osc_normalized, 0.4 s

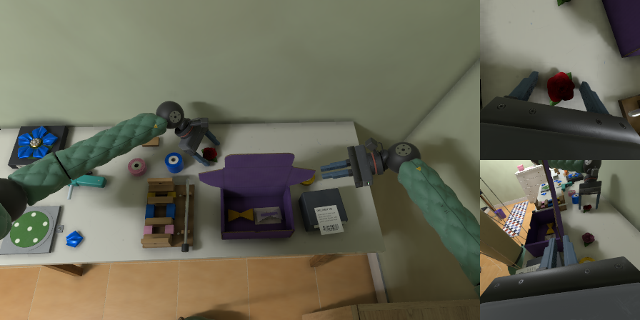R 700 -300 957, -23 90 -38, 97 25 0, 13. L 774 74 798, -9 -62 -78, -99 14 0, 82. Base. Camera 248 -122 1786, 46 8 -88, 21 -98 2

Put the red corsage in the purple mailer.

[0.000, 0.000, 0.000, 0.000, 0.000, 0.000, 0.76, 0.002, -0.002, 0.002, 0.001, 0.003, -0.001, 0.17, 0.000, 0.000, 0.000]
